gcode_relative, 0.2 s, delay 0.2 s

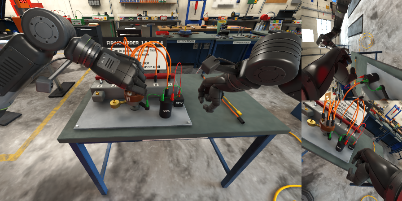R 470 -175 228, -1 12 -99, 100 5 -1, 7, tips 18 32 106, 18 63 107, 6 44 74, -10 40 66, -22 39 59. L 455 44 299, 53 -36 -77, 56 83 0, 7, tips 18 -31 106, 18 -62 107, 6 -43 74, -10 -40 66, -22 -39 60. Base. Head 0 30. Camera 141 3 498, 80 0 -60, 0 -100 0

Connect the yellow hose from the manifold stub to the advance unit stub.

T1 G91 G1 X-0.3 Y-0.8 Z0.0 A0.0 B0.0 C0.0 S6.8
T2 G91 G1 X-0.3 Y-0.8 Z0.2 A0.0 B0.0 C0.0 S6.9
M100 (base) 11.1 -35.9 1.3
